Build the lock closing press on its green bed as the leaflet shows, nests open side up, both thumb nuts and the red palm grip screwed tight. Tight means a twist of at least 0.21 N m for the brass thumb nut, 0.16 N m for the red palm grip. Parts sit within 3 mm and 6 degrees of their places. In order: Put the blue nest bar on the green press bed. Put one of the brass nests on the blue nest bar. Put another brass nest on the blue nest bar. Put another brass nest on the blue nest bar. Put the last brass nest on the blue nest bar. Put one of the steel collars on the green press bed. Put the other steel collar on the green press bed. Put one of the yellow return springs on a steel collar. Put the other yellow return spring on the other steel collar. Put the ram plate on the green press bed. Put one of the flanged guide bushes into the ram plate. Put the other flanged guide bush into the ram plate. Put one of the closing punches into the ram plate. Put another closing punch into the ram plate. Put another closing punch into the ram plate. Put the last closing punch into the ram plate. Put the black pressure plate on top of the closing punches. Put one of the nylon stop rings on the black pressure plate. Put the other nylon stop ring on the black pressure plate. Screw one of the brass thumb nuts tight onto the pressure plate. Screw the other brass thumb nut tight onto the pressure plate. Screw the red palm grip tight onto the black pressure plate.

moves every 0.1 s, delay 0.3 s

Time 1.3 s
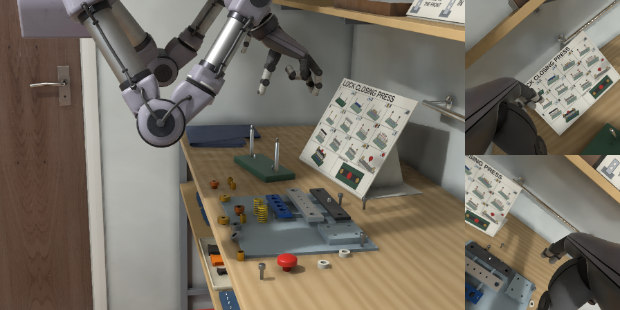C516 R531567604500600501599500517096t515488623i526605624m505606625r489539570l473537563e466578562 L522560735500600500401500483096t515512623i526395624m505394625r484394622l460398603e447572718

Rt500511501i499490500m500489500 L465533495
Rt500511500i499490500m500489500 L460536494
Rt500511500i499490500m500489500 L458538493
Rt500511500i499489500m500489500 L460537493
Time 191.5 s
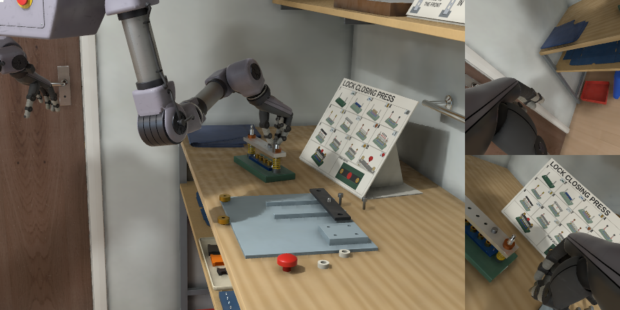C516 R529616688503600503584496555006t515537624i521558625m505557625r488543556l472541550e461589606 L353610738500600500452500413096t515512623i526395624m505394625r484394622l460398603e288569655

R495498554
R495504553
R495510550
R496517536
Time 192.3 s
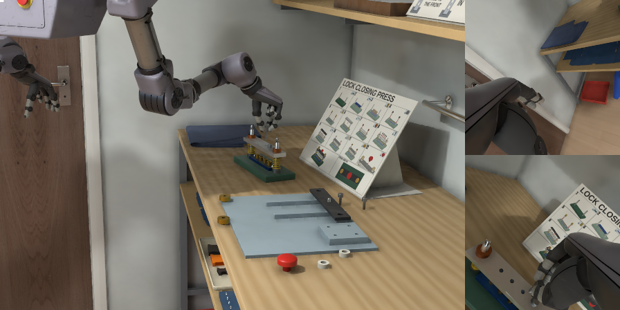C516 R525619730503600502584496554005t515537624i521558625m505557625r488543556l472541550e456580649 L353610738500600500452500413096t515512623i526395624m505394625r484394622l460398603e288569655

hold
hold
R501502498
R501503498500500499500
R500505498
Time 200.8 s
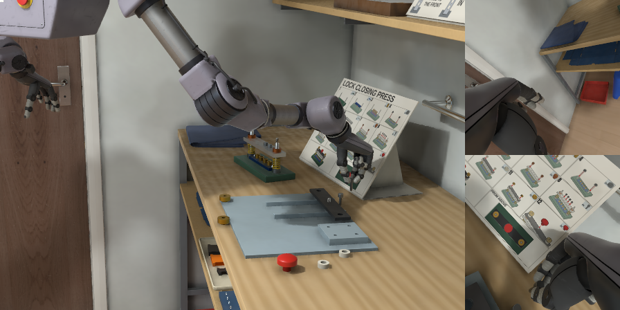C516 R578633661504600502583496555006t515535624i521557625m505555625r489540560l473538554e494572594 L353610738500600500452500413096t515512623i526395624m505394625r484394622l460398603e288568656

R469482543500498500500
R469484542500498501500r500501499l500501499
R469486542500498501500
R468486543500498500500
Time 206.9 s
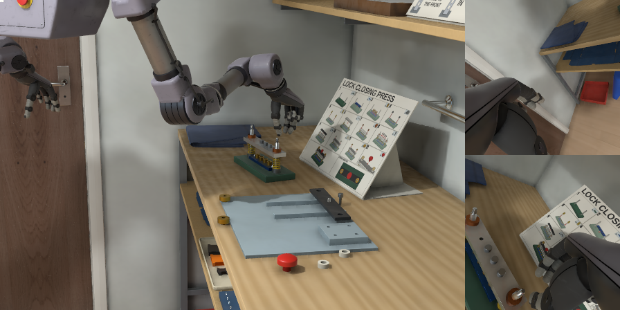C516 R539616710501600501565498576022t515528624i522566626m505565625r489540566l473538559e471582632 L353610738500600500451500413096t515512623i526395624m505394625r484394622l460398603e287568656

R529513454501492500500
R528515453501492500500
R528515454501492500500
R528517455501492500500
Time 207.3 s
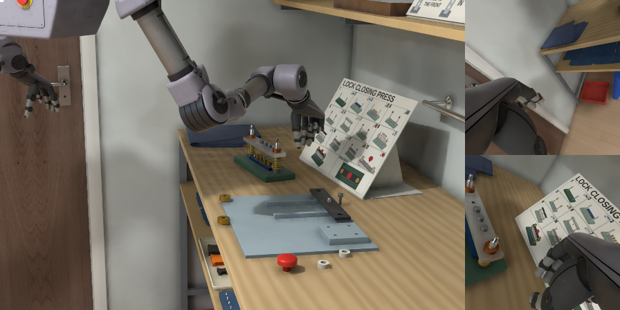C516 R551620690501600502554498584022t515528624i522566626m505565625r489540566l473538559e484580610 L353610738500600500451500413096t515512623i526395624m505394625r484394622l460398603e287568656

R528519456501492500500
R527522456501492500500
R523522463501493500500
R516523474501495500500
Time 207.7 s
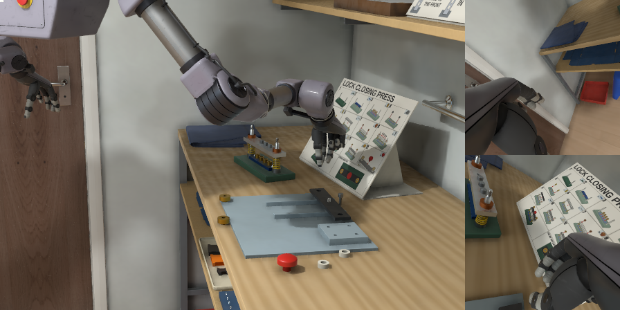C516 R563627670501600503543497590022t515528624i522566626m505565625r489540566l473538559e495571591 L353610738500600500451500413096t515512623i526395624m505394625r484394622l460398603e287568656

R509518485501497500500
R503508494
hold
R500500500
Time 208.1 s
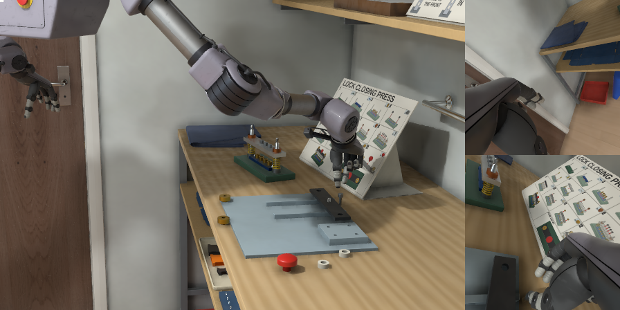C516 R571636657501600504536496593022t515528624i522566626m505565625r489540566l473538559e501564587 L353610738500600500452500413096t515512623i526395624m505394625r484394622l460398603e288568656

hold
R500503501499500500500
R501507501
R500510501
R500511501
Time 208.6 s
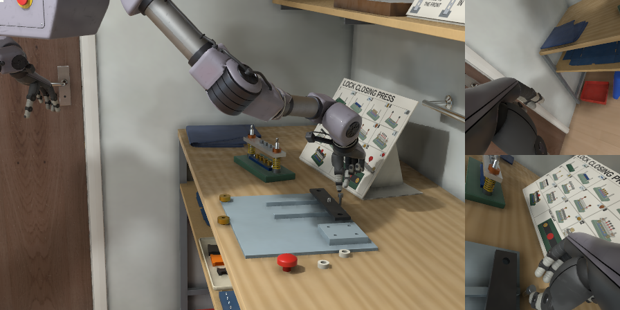C516 R572638655501600505535495594022t515528624i522566626m505565625r489540566l473538559e501564588 L353610738500600500452500413096t515512623i526395624m505394625r484394622l460398603e288568656

R500510500t500503500i500495500m500497500
R500508501t500505500i499494500m500495500
R500505500i499494500m500495500
Rt500504500i499493500m500495500
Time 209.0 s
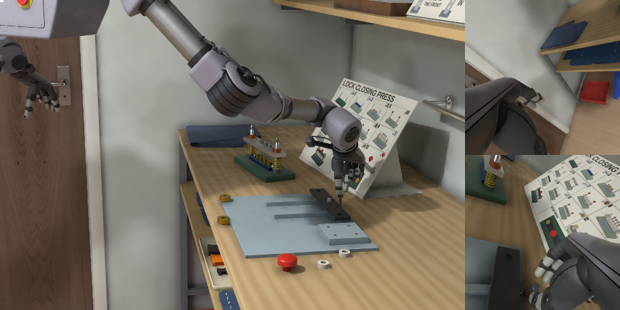C516 R572642655501600504535496594022t515528624i522566626m505565625r489540566l473538559e500566591 L353610738500600500452500413096t515512623i526395624m505394625r484394622l460398603e288568656

R500500500t500504500i499493500m500495500
Rt500504500i499493499m500495500
Rt500499500i500498499m500495500
Rm500495500
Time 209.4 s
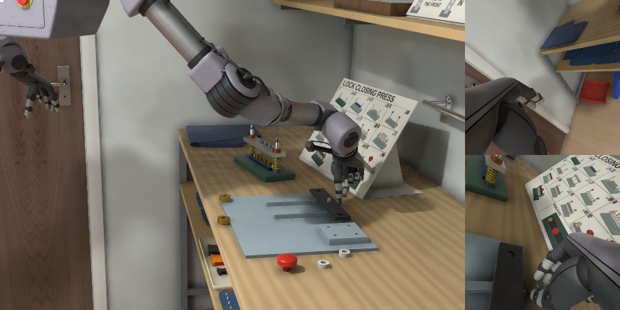C516 R572644656501600504535496594011t515533624i521559626m505560625r489540566l473538559e500567593 L353610738500600500452500413096t515512623i526395624m505394625r484394622l460398603e288568656

Rt501506498i500495499m500499499
Rt501513497i499493499m500499499r500501498l500500498
Rm500499498r500500497
R500493500m500497498l500500497
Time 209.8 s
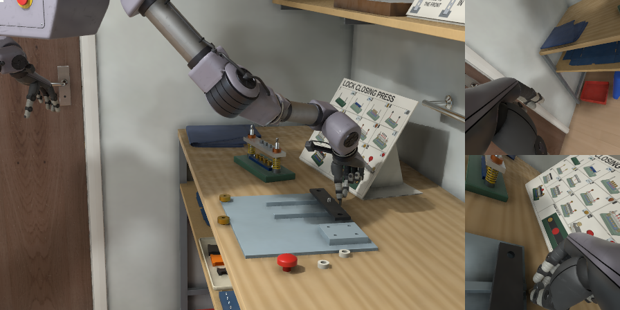C516 R572644656501600504535496594009t515531625i521556626m505555626r489540566l473538559e500567593 L353610738500600500452500413096t515512623i526395624m505394625r484394622l460398603e288568656

R500482500t501509497i499493497m500496497r500500497
R495473508t502509497m500495498r500500497l500500498
R486469523500501500500l500500498
R478471536t502510497r500500497l500500498
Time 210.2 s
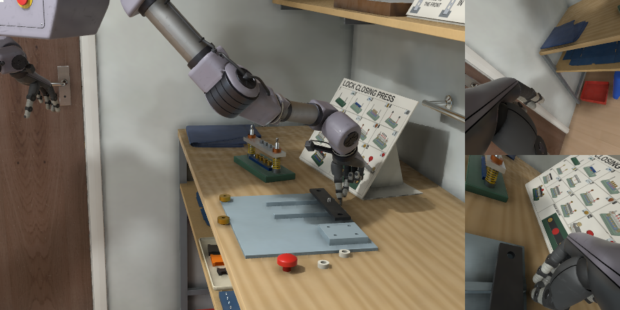C516 R572643656501600504535496594006t514535625i521555627m505556625r489540563l473538557e500566592 L353610738500600500452500413096t515512623i526395624m505394625r484394622l460398603e288568656

R475477541500502500500t502511497i499493497l500500498
R475480542500502500500t502512496i499492497r500501497l500501498
R474482543500502500500t502513496m500495497l500501498
R473483545500502500500l500501498
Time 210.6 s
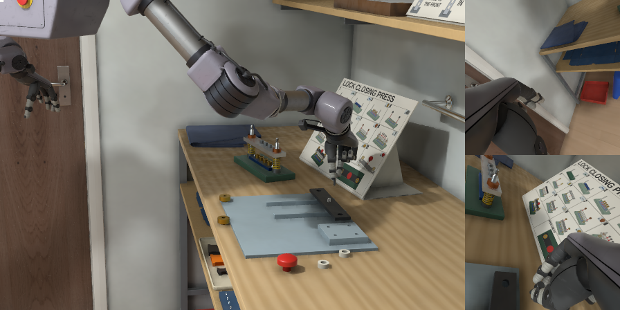C516 R567631664501600504535496593006t515534624i521555626m505556625r489540560l473538555e499566588 L353610738500600500452500413096t515512623i526395624m505394625r484394622l460398603e288568656

R473485545500502500500r500501499
R473486544m500495498l500501499
R473487544500501500500
R472488545500502500500r500501499l500501499
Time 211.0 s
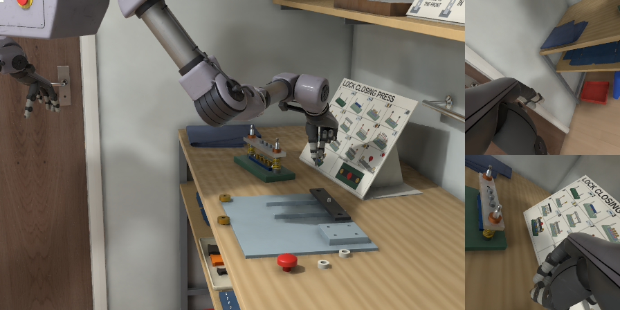C516 R556623683502600504538496592005t515535624i521555626m505556625r488541557l473539552e493574598 L353610738500600500452500413096t515512623i526395624m505394625r484394622l460398603e288569655

R473490544500502500500
R472491545500502500500
R472493545500502500500
R472495546500502500500
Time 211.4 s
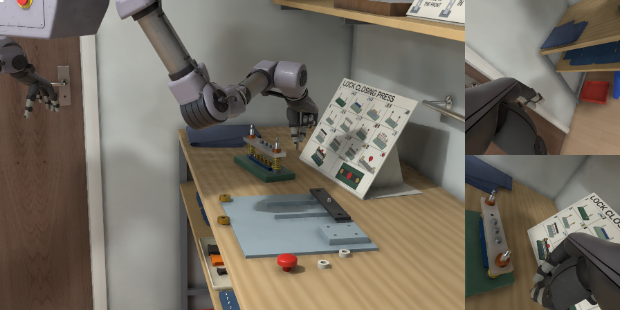C516 R545617702502600504541496591006t515535624i521555626m505556625r488542556l472540551e483580616 L353610738500600500452500413096t515512623i526395624m505394625r484394622l460398603e288569655

R472497546500502500500
R472501545500502500500
R472506545
R476513538500501499500
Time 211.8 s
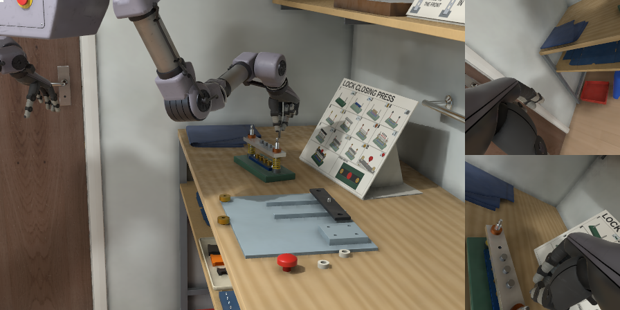C516 R533614722501600504544496590005t515535624i521555626m505556625r488543556l472540551e472580637 L353610738500600500452500413096t515512623i526395624m505394625r484394622l460398603e288569655

R485519524
R492519512500501500500
R497511504
hold
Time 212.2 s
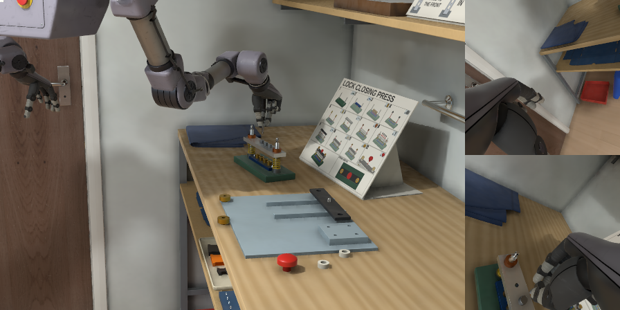C516 R522617740502600503546496589005t515535624i521555626m505556625r488543556l472540551e463576653 L353610738500600500452500413096t515512623i526395624m505394625r484394622l460398603e288569655

hold
hold
R500501500
R499502500
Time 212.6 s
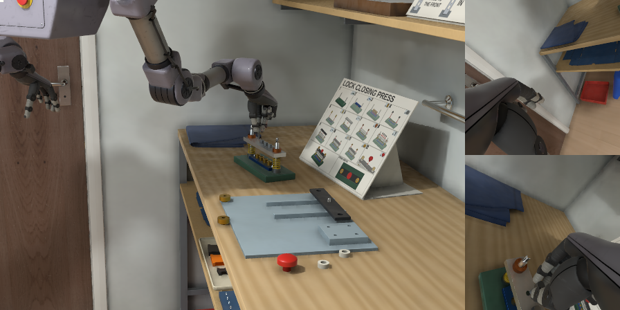C516 R520622743502600503546496588005t515535624i521555626m505556625r488543556l472540551e461575655 L353610738500600500452500413096t515512623i526395624m505394625r484394622l460398603e288568656

R499503500501500501500
R499505500
R500506500
R500506500
R500505500
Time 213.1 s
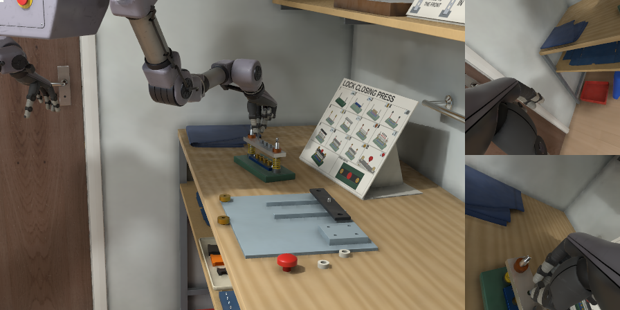C516 R520622743501600504546496588005t515535624i521555626m505556625r488543556l472540551e461575655 L353610738500600500452500413096t515512623i526395624m505394625r484394622l460398603e288568656

R501506500
R500506500
R500505500
R500506500
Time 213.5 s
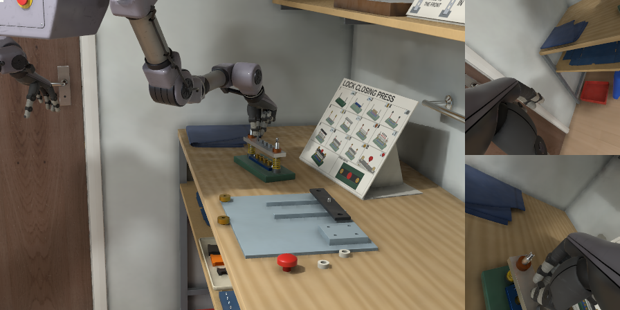C516 R520625743501600504546496588005t515535624i521555626m505556625r488543556l472540551e461575654 L353610738500600500452500413096t515512623i526395624m505394625r484394622l460398603e288568656

R500506500
R500504500
R500502500
Rt500506499i500496499m500497499
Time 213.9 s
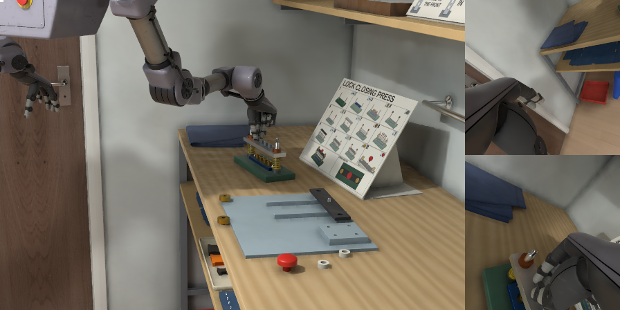C516 R520627743501600504546496588005t515535624i521555626m505556625r488543556l472540551e462575655 L353610738500600500452500413096t515512623i526395624m505394625r484394622l460398603e288568656

Rt500501500i500500501m500500501
Rt500499500i500501500m500501500
Ri500500499
Rt500499500i500503500m500501499
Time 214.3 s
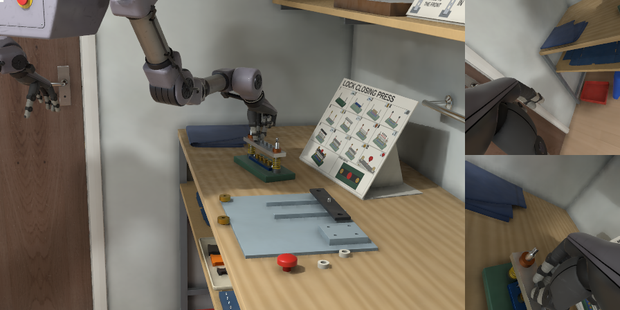C516 R520628744501600504546496588006t515534625i521555626m505556625r488543556l472540551e462575655 L353610738500600500452500413096t515512623i526395624m505394625r484394622l460398603e288568656

R500502499499500500500t500499500i501506501
Rt500495500i501508499m500506500r500500501
R499502499t500492500i501508497m500507500r500498505l500499504
Rt500492500i501508496r500497506
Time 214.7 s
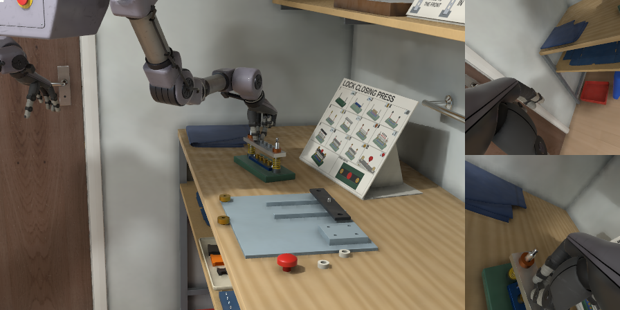C516 R520628744501600504546496588008t515533624i521555627m505558625r488543556l472540551e462575655 L353610738500600500452500413096t515512623i526395624m505394625r484394622l460398603e288568656

Rt500496500i501509498r500498507l500499504
Rt500497500i500503501r500499506l500499505
Rr500500504
Ri500497501l500499504
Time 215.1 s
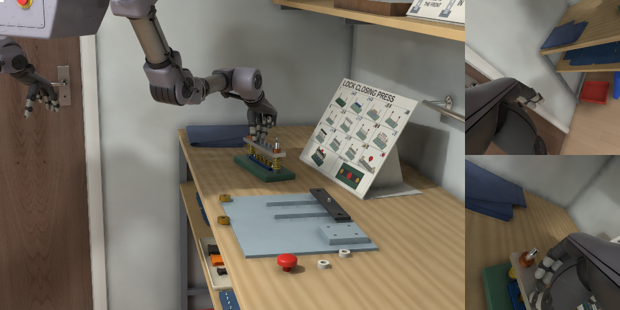C516 R520628744501600504547496588021t515528624i522564624m505564625r489540561l473539554e462575655 L353610738500600500452500413096t515512623i526395624m505394625r484394622l460398603e288568656

hold
hold
Rt501498501
Rr500500501
hold
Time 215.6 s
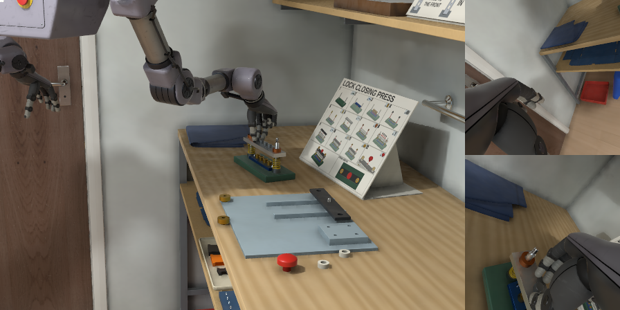C516 R520628744501600503546497588022t515527624i522564625m505565625r489540566l473538560e462575655 L353610738500600500452500413096t515512623i526395624m505394625r484394622l460398603e288568656

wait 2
R502490494500501500500t500492501i500505500m500505500
R505479487500503500500t500487501i501508500m500508500
R512475474500507500500t500488500i501511500m500511500
R518479461500511500500i501510500m500509500
R521486453500512500500t500498499
R522493451500513500500t500501500i500503500
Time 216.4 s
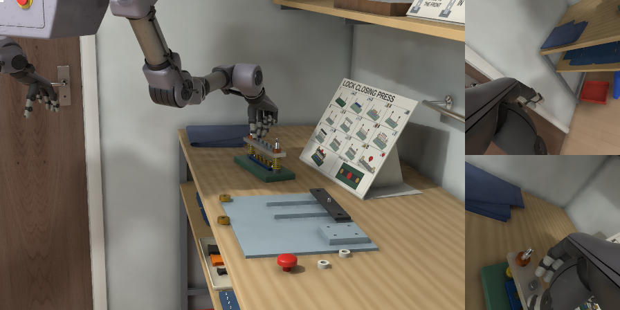C516 R521624741501600504548496588032t515521625i522568625m505569625r489540566l473538560e462576653 L353610738500600500452500413096t515512623i526395624m505394625r484394622l460398603e288568656

R523497450500514500500
R522499450500513500500
R522502449499513500500
R522504451499513500500
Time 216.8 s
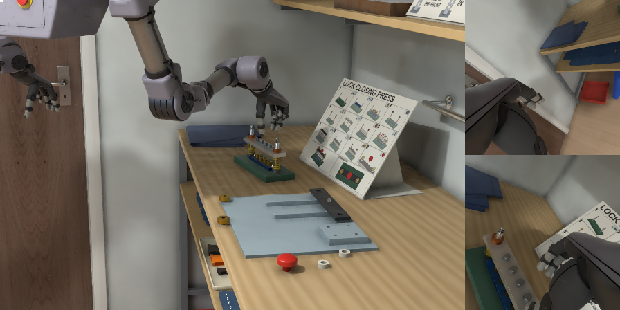C516 R529617722502600504562496578048t515515624i523578625m505578625r489540566l473538560e463582639 L353610738500600500451500413096t515512623i526395624m505394625r484394622l460398603e287568656

R523506451499513500500
R522507451499513499500
R522508451500513499500
R521509451500513500500
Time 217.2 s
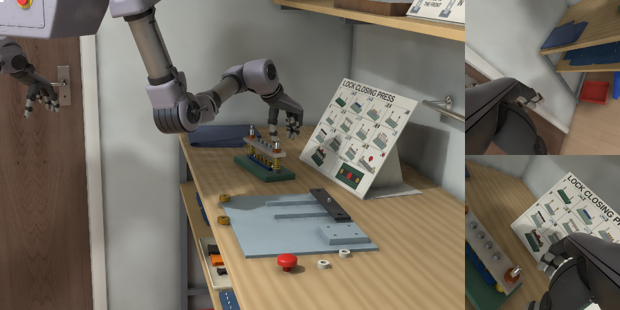C516 R538618701502600503577496564047t515515625i523578625m505578625r489540566l473538560e469586621 L353610738500600500451500413096t515512623i526395624m505394625r484394622l460398603e287568656

R522511451500513500500
R522511453500513500500
R521513453499513500500
R521515452499512499500
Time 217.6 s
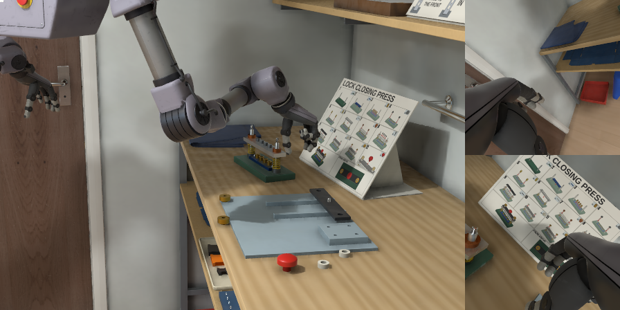C516 R547621679503600503588496548047t515515625i523578625m505578625r489540566l473538560e475584601 L353610738500600500451500413096t515512623i526395624m505394625r484394622l460398603e287568656

R521518453500512499500
R519521456500512500500
R515522466499509500500
R510521477499506500500
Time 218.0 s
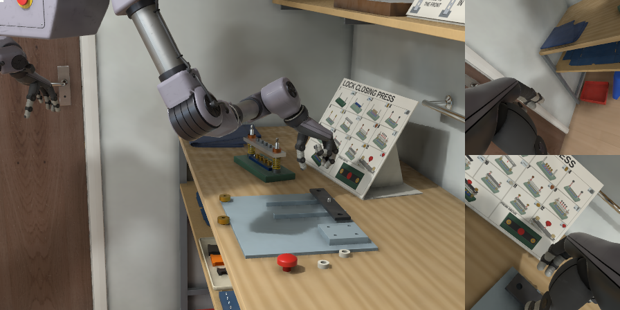C516 R556627659504600501595496531047t515515625i523578625m505578625r489540566l473538560e481578584 L353610738500600500451500413096t515512623i526395624m505394625r484394622l460398603e287568656

R504513490
R501505497
hold
R500500500
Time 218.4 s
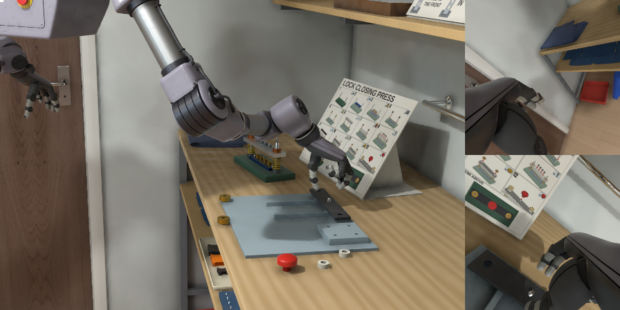C516 R562636644504600501598496518047t515515625i523578625m505578625r489540566l473538560e483574578 L353610738500600500452500413096t515512623i526395624m505394625r484394622l460398603e288568656

R500501500
R500506501
R500512501
R499515501
R500515501501501499500t500503500i500498500m500498500
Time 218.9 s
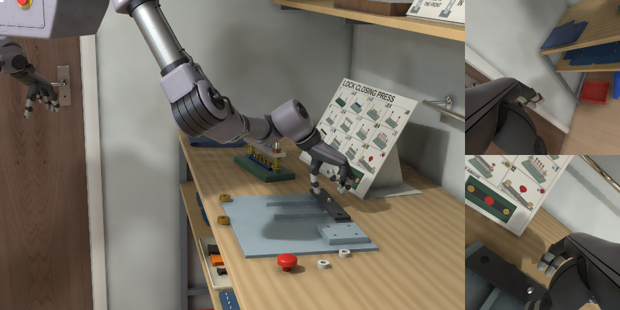C516 R563637643504600500598496517047t515515625i523578625m505578625r489540566l473538560e483574578 L353610738500600500452500413096t515512623i526395624m505394625r484394622l460398603e288568656

R500513501t500506500i500495500m500495500
R500510500500500500500m500495500
Rt500505500i500495500m500495500
Rt500505500i500495500m500499500
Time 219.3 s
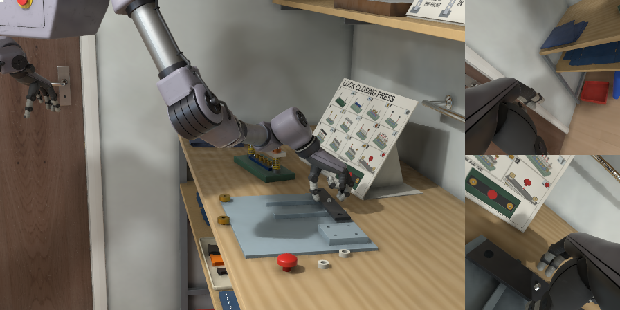C516 R563643643504600501598496517047t515516625i523578625m505577625r489540566l473538560e481577581 L353610738500600500452500413096t515512623i526395624m505394625r484394622l460398603e288568656

Rt500506499i500497500m500497499
Rt501519495i499492498m500491497r500500497l500500498
Rt503531489i499485496m500485494
Rt503535487i499483495m500483494r500500497l500500497
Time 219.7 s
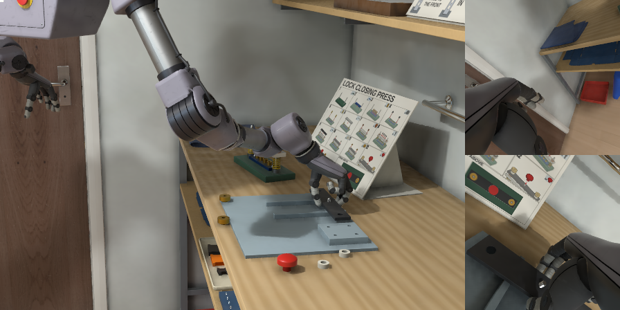C516 R563645644504600501598496517037t515521625i523573626m505573626r489540566l473538560e480578583 L353610738500600500452500413096t515512623i526395624m505394625r484394622l460398603e288568656

R500500500t503535487i498481495m500481494r500500497
Rr500500497l500500498
R500498500r500500497l500500498
R498489504t504534487r500500497l500500498
R496477510500499500500
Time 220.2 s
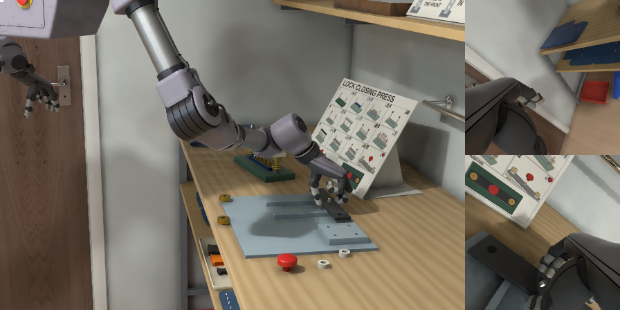C516 R563646643504600501598496517034t515523624i523572625m505572625r489540563l473538557e480578583 L353610738500600500452500413096t515512623i526395624m505394625r484394622l460398603e288568656

R492469521500498500500r500501497l500501498
R488466530500498500500
R484469538500497500500
R482472541500497500500t505534487r500501499l500501498
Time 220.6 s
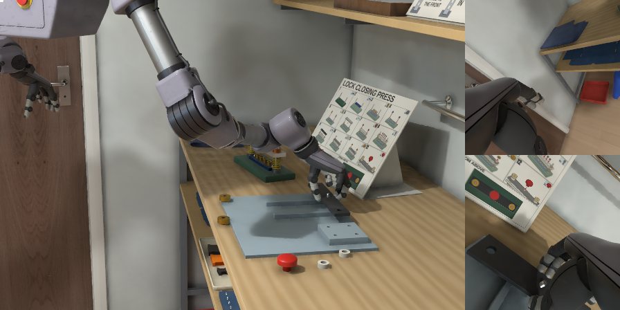C516 R562641645504600501598496517034t514523624i523572625m505572626r489540559l473538554e480577581 L353610738500600500452500413096t515512623i526395624m505394625r484394622l460398603e288568656

R481476542500497500500
R481478544500497500500
R481480545500496500500m500482493r500501499l500501499
R481480545500496500500
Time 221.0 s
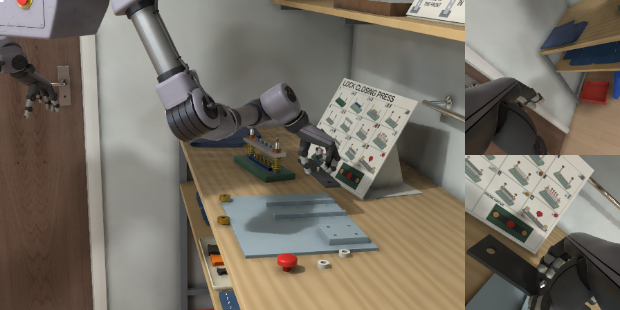C516 R556628660504600501598495521034t514523624i523572625m505572626r488541557l473539553e479580589 L353610738500600500452500413096t515512623i526395624m505394625r484394622l460398603e288569656

R480483545500497501500
R480485546500497501500
R479486547500496500500
R480487546500496500500
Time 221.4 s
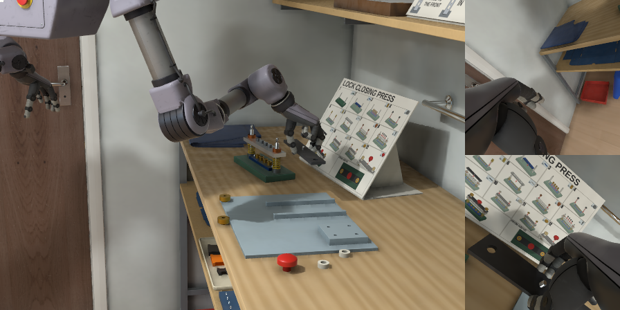C516 R548619679505600501596495526034t515523624i523572625m505572625r488542556l472540551e472585608 L353610738500600500452500413096t515512623i526395624m505394625r484394622l460398603e288569655

R479489547500497500500
R479490548500497500500
R479493548500496500500
R480497546501496500500
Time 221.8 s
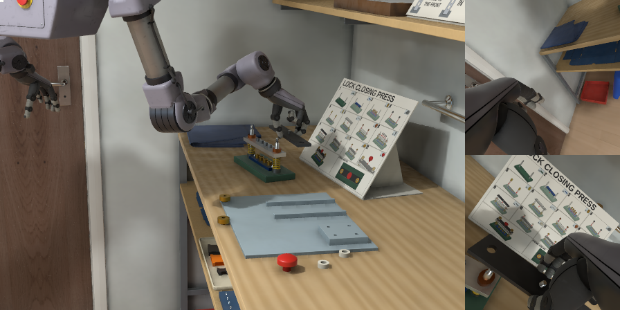C516 R539613699504600501595496531034t515523624i523572625m505572625r488543556l472540551e465585628 L353610738500600500452500413096t515512623i526395624m505394625r484394622l460398603e288569655

R479503547501496500500
R480508545500497500500
R485515533500498500500
R492519519
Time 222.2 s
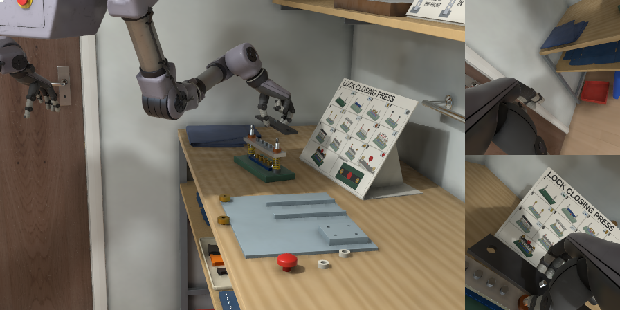C516 R531610719504600501593496536034t515523624i523572625m505572625r488543556l472540551e458581646 L353610738500600500452500413096t515512623i526395624m505394625r484394622l460398603e288569655

R496514507501499500500
hold
R501500500
hold
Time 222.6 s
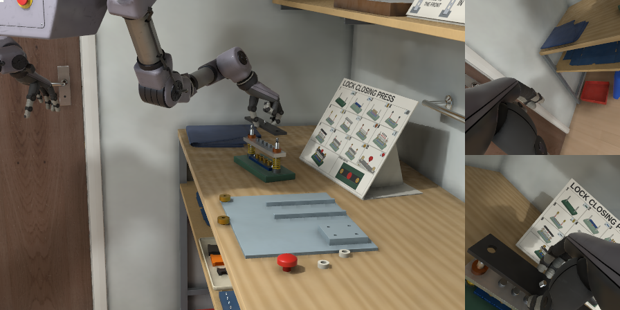C516 R524616734504600501592496539034t515523624i523572625m505572625r488543556l472540551e455576656 L353610738500600500452500413096t515512623i526395624m505394625r484394622l460398603e288569656

hold
R500501500499500498500
R500503499499500497500
R500504500499500498500
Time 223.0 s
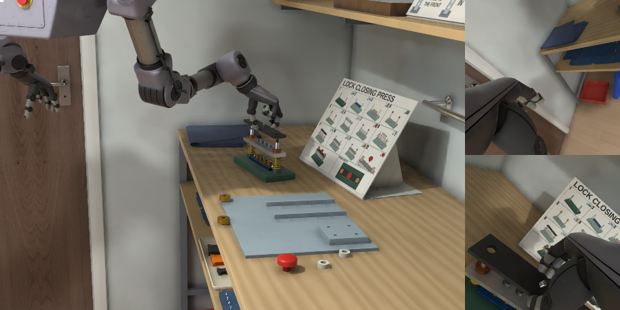C516 R524618734504600502592496539034t515523624i523572625m505572625r488543556l472540551e455576656 L353610738500600500452500413096t515512623i526395624m505394625r484394622l460398603e288568656

R500504500
R501504500
R500506500
R500506500
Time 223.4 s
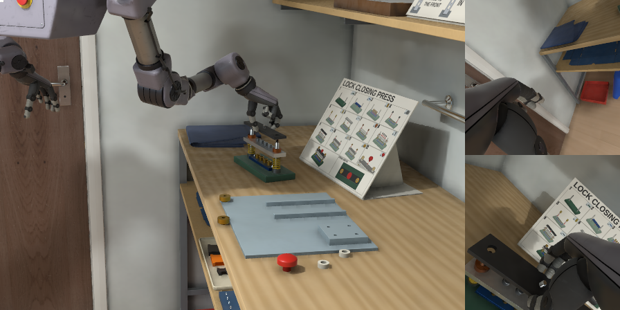C516 R524619734506600501592494539034t515523624i523572625m505572625r488543556l472540551e454576656 L353610738500600500452500413096t515512623i526395624m505394625r484394622l460398603e288568656

R500505500
R500505500
R500505500
R501505500
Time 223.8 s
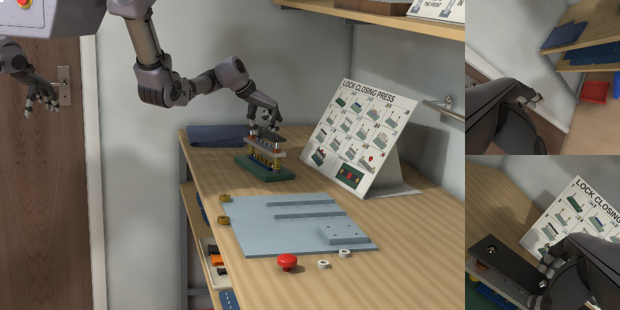C516 R524621734506600501592494539034t515523624i523572625m505572625r488543556l472540551e454576655 L353610738500600500452500413096t515512623i526395624m505394625r484394622l460398603e288568656

R501505500
R500505500
R500505500
R500505500
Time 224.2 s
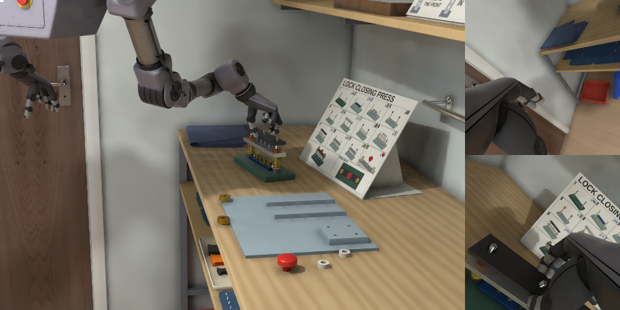C516 R524624734506600501592494539034t515523624i523572625m505572625r488543556l472540551e455576655 L353610738500600500452500413096t515512623i526395624m505394625r484394622l460398603e288568656

R500504500
hold
Rt502518496i499491498m500490497
R500500500t500500501i500499500m500499500
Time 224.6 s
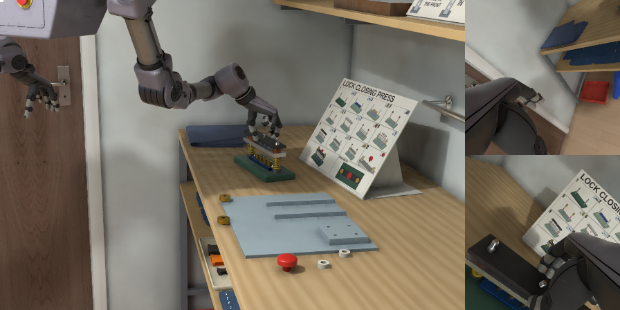C516 R524626734506600501592494539034t515523624i523572625m505572625r488543556l472540551e455576655 L353610738500600500452500413096t515512623i526395624m505394625r484394622l460398603e288568656

Rt500499500i500501500m500501500
hold
R500501500t500501499i500501500m500501500
Rt500500499i500501500m500501500
Rt500496500i500505500m500505500
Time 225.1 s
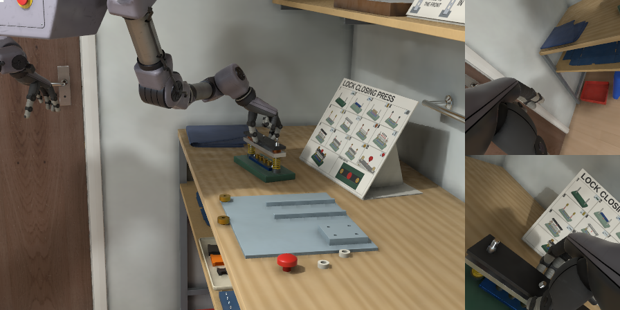C516 R524627734506600501592494539037t515520625i523573625m505573626r488543556l472540551e455576655 L353610738500600500452500413096t515512623i526395624m505394625r484394622l460398603e288568656

Rt500494500i501506500m500505500r500498505l500499504
Ri500504500r500499505l501497505
Rt500498500i500501500m500500499r500499505l501498506
Rt500501500i500498500r500499506l500499505
